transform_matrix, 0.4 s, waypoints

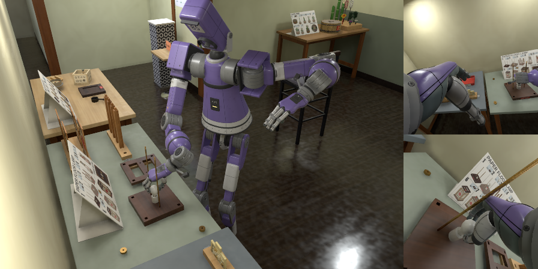R 479 -74 103, 1 -29 -96, 76 -62 20, 36, tips 14 21 124, 24 72 125, 7 72 125, -10 40 62. L 288 401 490, 17 -38 -91, -95 20 -26, 96, tips 15 12 123, 21 -106 124, 4 -106 125, -13 -107 122. Base. Camera 1375 747 1095, -73 -46 -51, -52 85 -2
right matrix: 0.653 0.758 0.008 0.479 0.726 -0.622 -0.294 -0.074 -0.218 0.198 -0.956 0.103; gripper: 0.036; thumb: 0.014 0.021 0.124; index: 0.024 0.072 0.125; middle: 0.007 0.072 0.125; ring: -0.010 0.040 0.062
left matrix: -0.278 -0.946 0.168 0.288 -0.903 0.197 -0.382 0.401 0.328 -0.258 -0.909 0.490; gripper: 0.096; thumb: 0.015 0.012 0.123; index: 0.021 -0.106 0.124; middle: 0.004 -0.106 0.125; ring: -0.013 -0.107 0.122
base: 0.000 0.000 0.000

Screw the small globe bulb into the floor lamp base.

right matrix: 0.197 0.968 0.158 0.479 0.956 -0.154 -0.249 -0.075 -0.217 0.200 -0.956 0.103; gripper: 0.042; thumb: 0.014 0.017 0.124; index: 0.024 0.075 0.125; middle: 0.007 0.076 0.125
left matrix: -0.278 -0.946 0.168 0.288 -0.902 0.197 -0.383 0.401 0.329 -0.258 -0.908 0.490
